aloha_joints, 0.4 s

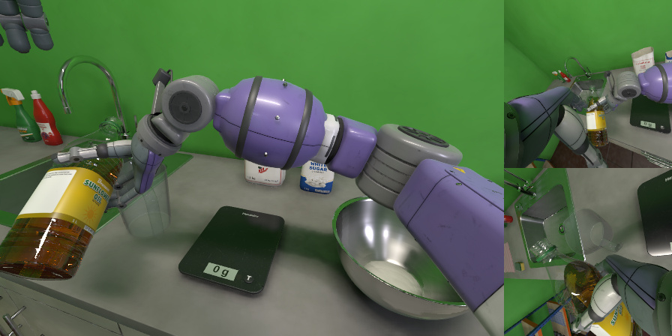R joints 118 35 -75 93 92 -56 146, 606 41 1117, 19 97 -14, 35 -20 -91, 71, tips 14 -1 125, 21 85 125, 4 86 126, -12 86 122. L joints 162 22 -75 93 97 -107 73, 421 17 1313, 0 0 -100, -100 0 0, 96, tips 15 12 123, 21 -106 124, 4 -106 125, -13 -107 122. Torso joints 399. Camera 179 -41 1308, 79 -40 -46, -45 -89 0
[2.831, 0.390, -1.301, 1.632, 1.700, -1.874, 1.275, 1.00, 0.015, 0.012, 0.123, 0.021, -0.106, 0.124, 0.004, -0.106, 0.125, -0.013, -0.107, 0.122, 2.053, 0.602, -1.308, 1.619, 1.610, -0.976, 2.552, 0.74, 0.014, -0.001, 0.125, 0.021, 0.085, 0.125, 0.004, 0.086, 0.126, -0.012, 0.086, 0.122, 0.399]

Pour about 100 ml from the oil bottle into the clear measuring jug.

[2.832, 0.390, -1.301, 1.633, 1.701, -1.874, 1.277, 1.00, 0.015, 0.012, 0.123, 0.021, -0.106, 0.124, 0.004, -0.106, 0.125, -0.013, -0.107, 0.122, 2.027, 0.612, -1.279, 1.610, 1.673, -0.974, 2.610, 0.59, 0.018, 0.017, 0.127, 0.021, 0.067, 0.123, 0.005, 0.074, 0.124, -0.012, 0.079, 0.122, 0.399]
